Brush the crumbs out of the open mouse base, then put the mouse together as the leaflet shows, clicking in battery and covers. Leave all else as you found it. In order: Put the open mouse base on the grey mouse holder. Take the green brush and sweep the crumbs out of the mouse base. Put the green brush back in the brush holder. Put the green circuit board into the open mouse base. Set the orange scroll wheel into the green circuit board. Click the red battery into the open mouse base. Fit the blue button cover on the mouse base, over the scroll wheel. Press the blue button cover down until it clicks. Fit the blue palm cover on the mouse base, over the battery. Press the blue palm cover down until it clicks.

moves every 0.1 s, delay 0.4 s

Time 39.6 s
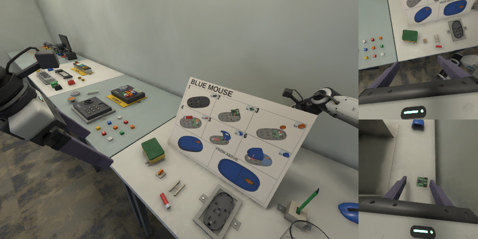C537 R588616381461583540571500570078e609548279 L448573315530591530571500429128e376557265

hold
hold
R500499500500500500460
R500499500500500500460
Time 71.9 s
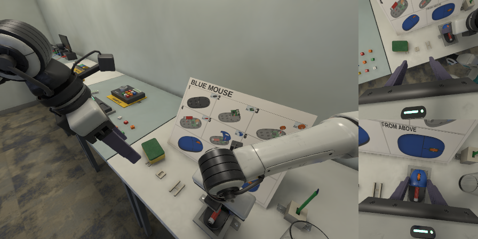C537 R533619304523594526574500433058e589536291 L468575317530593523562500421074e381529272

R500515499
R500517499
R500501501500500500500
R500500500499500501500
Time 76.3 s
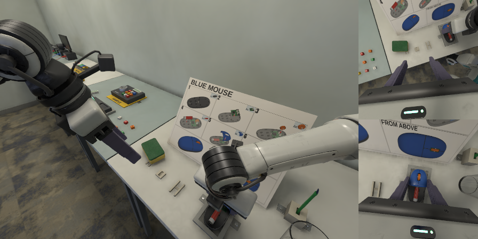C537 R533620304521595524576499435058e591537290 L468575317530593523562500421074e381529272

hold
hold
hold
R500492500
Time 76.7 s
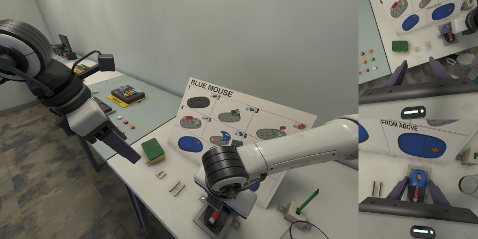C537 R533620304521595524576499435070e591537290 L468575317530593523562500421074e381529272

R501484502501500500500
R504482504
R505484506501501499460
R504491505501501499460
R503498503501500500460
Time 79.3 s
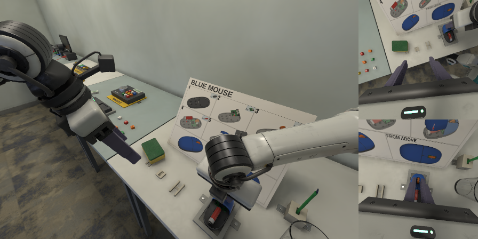C537 R535614307523594526575500434015e593534289 L468576317530593523562500421074e381529272

hold
R501498499
R501493499
R508482500
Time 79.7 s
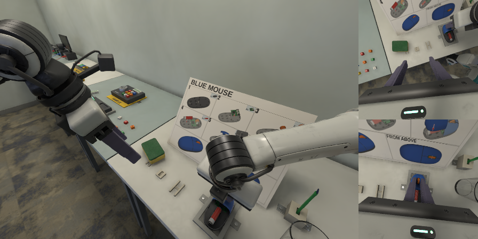C537 R535614307522594527575501434015e593534289 L468575317530593523562500421074e381529272

R518471501
R529464502
R537461502
R541460501499500500500
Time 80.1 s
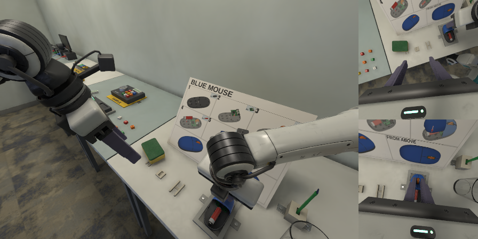C537 R535612306523594526575500434015e593533289 L468575317530593523562500421074e381529272

R542461502
R543463502e531490464
R543464502e528492464
R539471501
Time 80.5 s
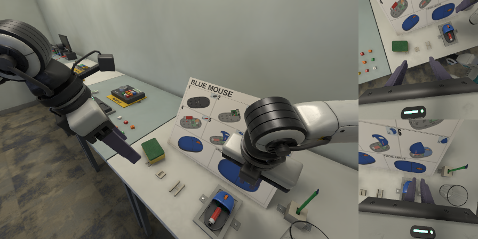C537 R549595307522594526575500434015e606527280 L468575317530593523562500421074e381529272

R532481501
R520491501
hold
hold
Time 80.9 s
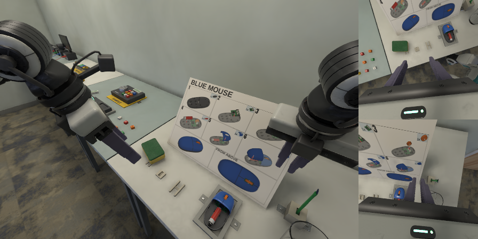C537 R568579308521594526576501435015e621523263 L468576317530593523562500421074e381530272

hold
hold
B500500501
B499500507
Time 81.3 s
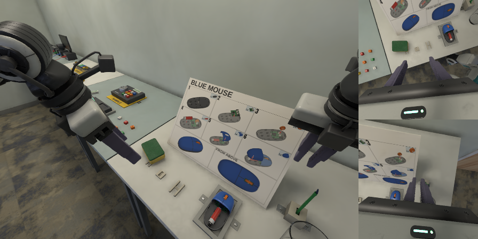C537 R575576308522594525575500434015e626524256 L468576317530593523562500421074e381530272

B498500517
B497500528
R499500501 L499500500 B496500539
B495500548
B494500556
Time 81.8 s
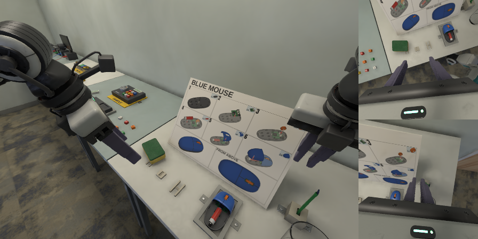C537 R575576308522594525575500434015e626524257 L468576317530593523562500421074e381530272

L499500499 B493499563
B493499569
B493499573
R499500500 B492500576
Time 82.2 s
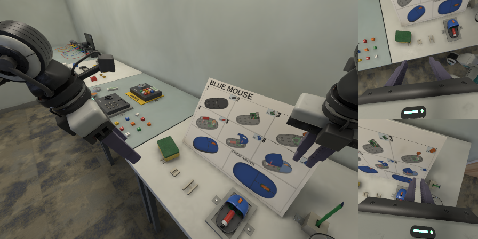C537 R575576308522594525575500434015e625524257 L468576317530593523562500421074e381530272

B492500577
R499499500 B492499577
B492499575
R501500500 B492500571
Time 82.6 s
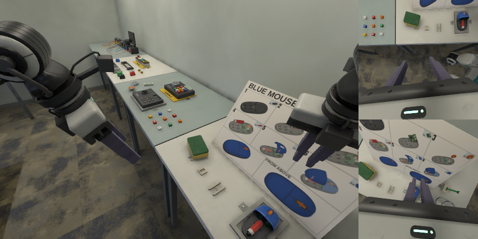C537 R575576308522594525575500434015e625524257 L468576316530593523562500421074e380530272

B493500566
B494499561
B495499553
B495500544
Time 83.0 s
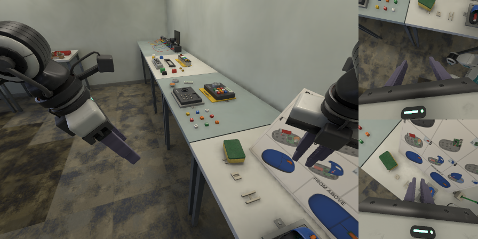C537 R574576309522594525575500434015e625524257 L468576316530593523562500421074e380530272

B496500535
R501500499 B498500525
L501500501 B499500514
L502500501 B501500505
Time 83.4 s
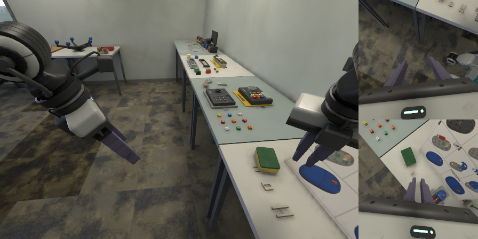C537 R575576308522594525575500434015e625524257 L468576316530593523562500421074e380530272

B508500502
B518500504
R500501502499500500500 B528500507
B538501510
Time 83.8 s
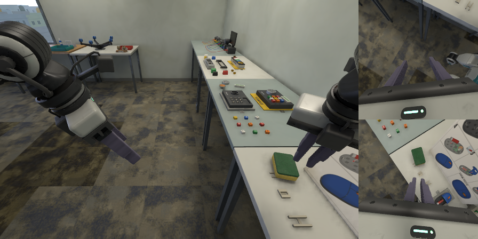C537 R575576308522594525575500434015e626524257 L468576317530593523562500421074e380530272

L500501501 B546501513
B553501515
B558501516
B563501517
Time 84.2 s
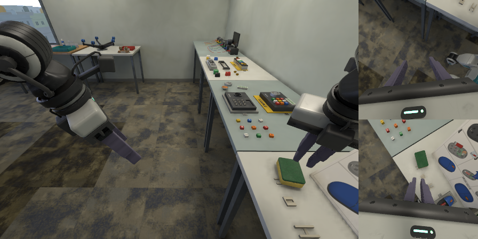C537 R575576308522594525575500434015e626524257 L468576317530593524562500421074e381530272

B565501518
B566501518
B565501518
B562501517
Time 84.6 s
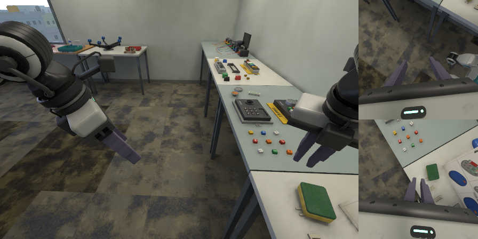C537 R575576308522594525575499434015e625524257 L468576317530593524562500421074e381530272

B558501516
B553501514
B546500513
B537500511
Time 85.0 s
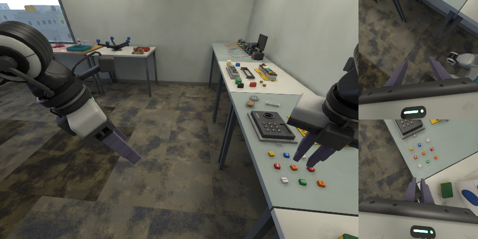C537 R575576308522594525575499434015e625524257 L468576317530593523562500421074e381530272

B528500508
B518500505
B508500502
B501500498
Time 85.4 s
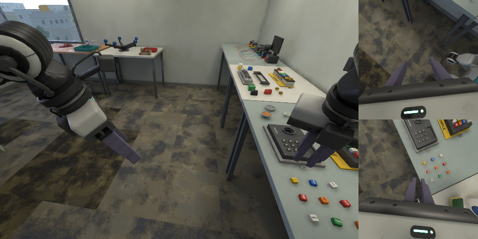C537 R575576308522594524575499434015e626524256 L468576317530593523562500421074e381529272

B499500494
B500500490
B501500485
B501500480
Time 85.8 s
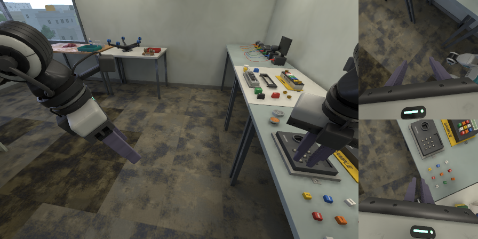C537 R575576308522594524575499434015e625524256 L468576317530593523562500421074e381529272

R501500499 B501500475
B502500471
B502500467
B502500463
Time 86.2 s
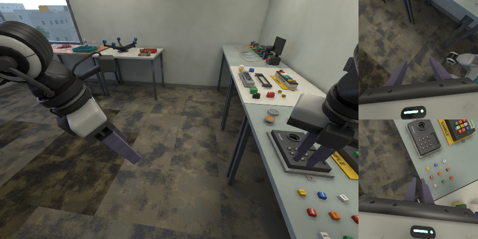C537 R575576308522594525575499434015e626524257 L468576317530593523562500421074e381530272

L501500500 B501500458
B501500454
B502500451
B502500447
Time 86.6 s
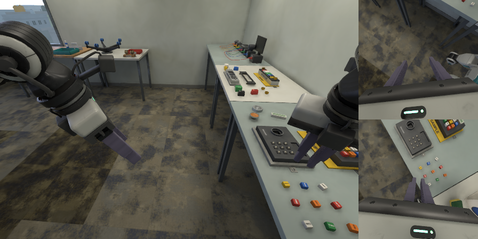C537 R575576308522594525575499434015e626524257 L468576317530593523562500421074e381530272

R500500500 B502500443
B502500439
B503500436
B503500434
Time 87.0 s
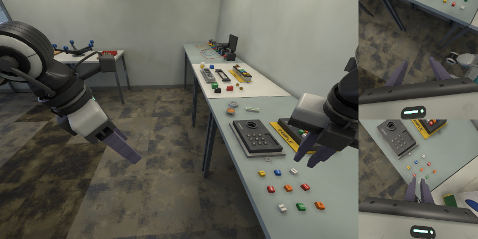C537 R575576308522594525575499434015e626524257 L468576317530593523562500421074e381530272

B502500431
B502500428
R501500499 B503499426
L501500500 B503499424
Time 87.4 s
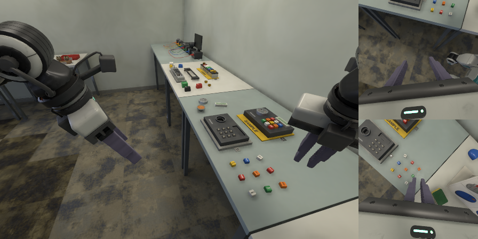C537 R575576308522594525575499434015e626524257 L468576317530593523562500421074e381530272

B503500421
B503500419
B503500418
B503500418
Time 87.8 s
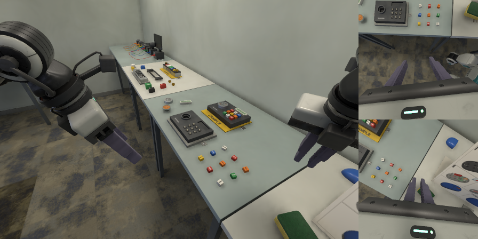C537 R575576308522594525575499434015e626524256 L468576317530593523562500421074e381530272

B503500417
B503500416
B503500415
B503499415
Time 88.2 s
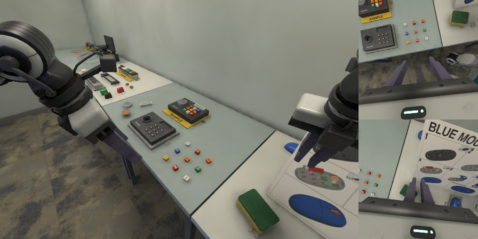C537 R575576308522594525575499434015e626524256 L469576317530593523562500421074e381529272

B503499415
B503500415
B503500416
B503500417
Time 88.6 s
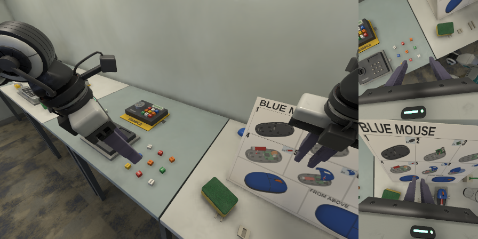C537 R575576308522594525575500434015e626524256 L469576317530593523562500421074e381529272

B503500419
B503500420
B503500421
B503500423
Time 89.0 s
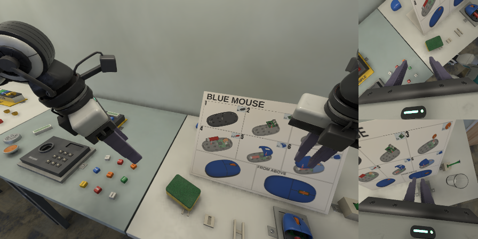C537 R575576308522594525575500434015e626524256 L469576317530593523562500421074e381529272

B503499425
B502499428
B502500430
B502500433
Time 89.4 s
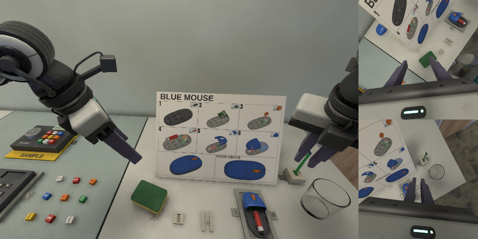C537 R575576308522594525575500434015e626524256 L469576317530593523562500421074e381529272

L499500500 B503500436
B503500440
B502500443
B501500446
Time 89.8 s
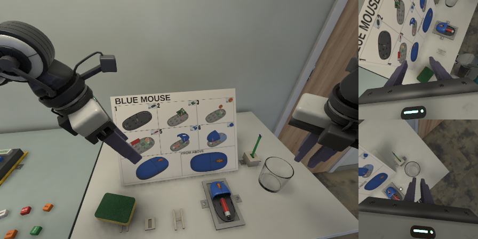C537 R575576308522594525575500434015e626524256 L469576317529593523562500421074e381529272

B502500450
B502500454
R499500501 B502500458
B501500462
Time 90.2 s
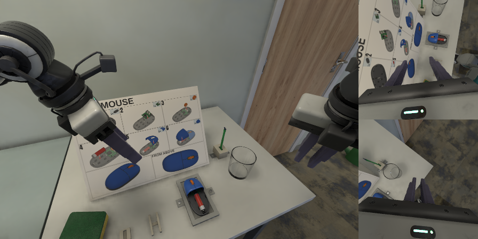C537 R575576308522594525575499434015e626524256 L468576317529593523562500421074e381529272

B501500466
L499500500 B501500470
B501500475
B501500480
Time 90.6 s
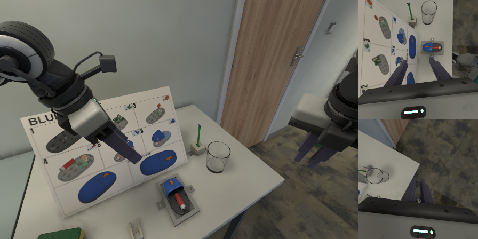C537 R575576308522594525575499434015e626524256 L468576317529593523562500421074e381529272

B501500484
R499500501 L499500500 B500500489
B500500494
hold
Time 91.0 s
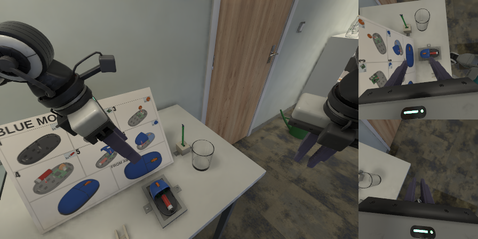C537 R575576308522594525575499434015e626524256 L468576317529593523562500421074e381530272

hold
L485491502
L470481503501500500500
L458474504502501499500
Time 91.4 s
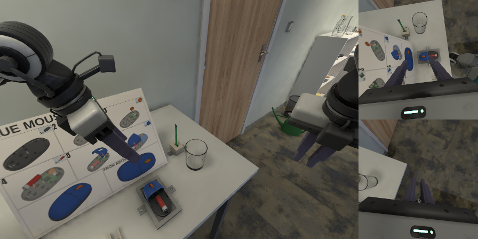C537 R575576308522594525575499434015e625524257 L468576317530593523562500421074e381530272

L452471505
L450469505501500500500
L450469505501500500500
L449469505501501500500
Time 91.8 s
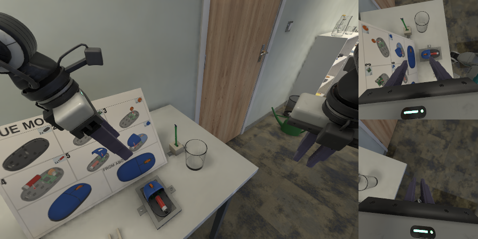C537 R575576308522594525575499434015e625524257 L462572317530592524562501421074e377530268

L449469506502501500500
L449471506
L448473506501500500500e497495490
L446477507
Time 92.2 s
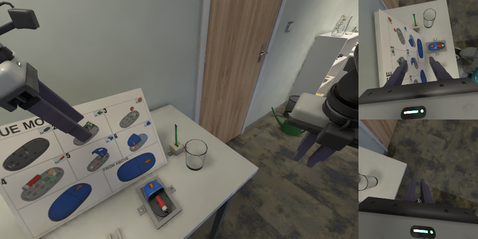C537 R575576308522594525575499434015e626524257 L440558320531591526561501421074e370531256

L444481507
L443490509
L442499510499500502500
L444513511498499503500
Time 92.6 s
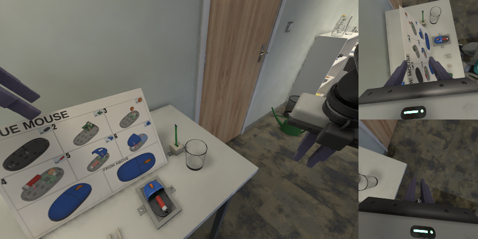C537 R575576308522594525575499434015e626524257 L417545322533590527560502420074e368530250

L448526511497499504500
L455538511496499504500
L463546511497500503500
L471552510498500503500
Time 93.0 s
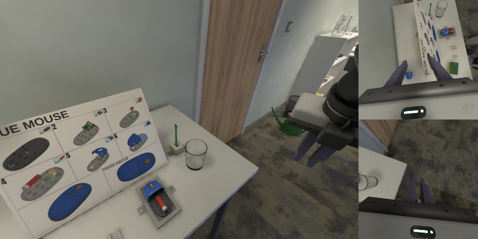C537 R575576308522594525575499434015e626524257 L391540325533590527560502420074e368529251

L478556509499500502500
L484558508499501501500e497512493
L488558507500501501500
L491558507500501501500
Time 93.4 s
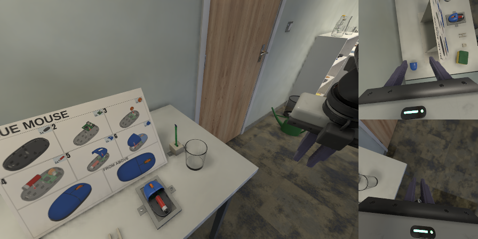C537 R575576308522594525575499434015e626524257 L372555330530593522560500420074e369531252

L494558507500502500500
L495558506
L496555506501501500500
L497542504501501500500
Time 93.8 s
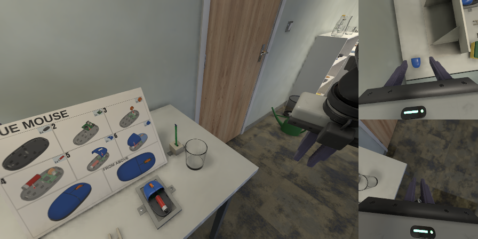C537 R575575308522594525575499434015e625524257 L364580333529594521559500419074e367537250

L498528503
L499514501500501500500
hold
L500500500
